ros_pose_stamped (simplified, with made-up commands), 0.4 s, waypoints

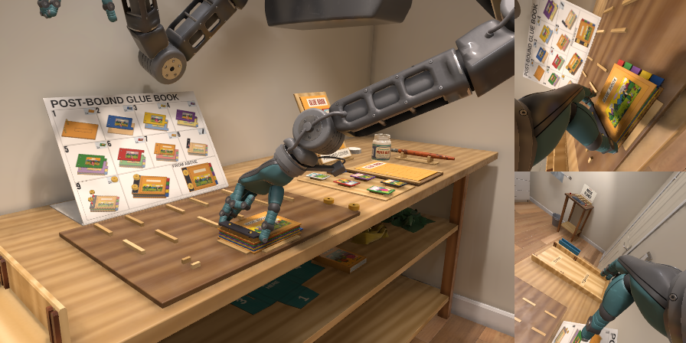R 506 -214 432, 0 0 -100, 100 0 0, 96, tips 15 -12 123, 21 106 124, 4 106 125, -13 107 122. L 371 90 42, 51 1 -86, 12 99 8, 96, tips 20 -5 126, 23 -126 114, 3 -111 125, -10 -40 66. Base. Camera 883 596 333, -71 -67 -24, -69 73 0
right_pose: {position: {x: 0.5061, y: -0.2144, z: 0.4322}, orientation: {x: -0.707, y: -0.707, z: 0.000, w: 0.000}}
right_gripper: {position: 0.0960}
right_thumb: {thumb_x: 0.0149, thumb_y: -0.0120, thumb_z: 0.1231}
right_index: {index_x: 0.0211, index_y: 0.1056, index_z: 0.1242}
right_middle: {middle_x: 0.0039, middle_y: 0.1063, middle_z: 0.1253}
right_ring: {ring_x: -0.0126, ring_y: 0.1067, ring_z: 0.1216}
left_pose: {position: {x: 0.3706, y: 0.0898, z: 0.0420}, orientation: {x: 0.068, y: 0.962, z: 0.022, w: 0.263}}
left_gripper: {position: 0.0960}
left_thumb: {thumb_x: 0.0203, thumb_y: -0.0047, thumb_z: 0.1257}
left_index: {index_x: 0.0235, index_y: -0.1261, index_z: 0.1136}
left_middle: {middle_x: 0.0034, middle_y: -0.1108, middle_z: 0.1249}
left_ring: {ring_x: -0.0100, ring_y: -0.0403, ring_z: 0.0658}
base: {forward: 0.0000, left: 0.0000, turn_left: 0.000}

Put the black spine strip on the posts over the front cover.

right_pose: {position: {x: 0.5062, y: -0.2144, z: 0.4320}, orientation: {x: -0.707, y: -0.707, z: 0.000, w: 0.000}}
left_pose: {position: {x: 0.3705, y: 0.0896, z: 0.0418}, orientation: {x: 0.068, y: 0.962, z: 0.022, w: 0.263}}
left_thumb: {thumb_x: 0.0183, thumb_y: 0.0033, thumb_z: 0.1247}
left_index: {index_x: 0.0236, index_y: -0.1282, index_z: 0.1118}
left_middle: {middle_x: 0.0034, middle_y: -0.1178, middle_z: 0.1229}
left_ring: {ring_x: -0.0101, ring_y: -0.0402, ring_z: 0.0657}
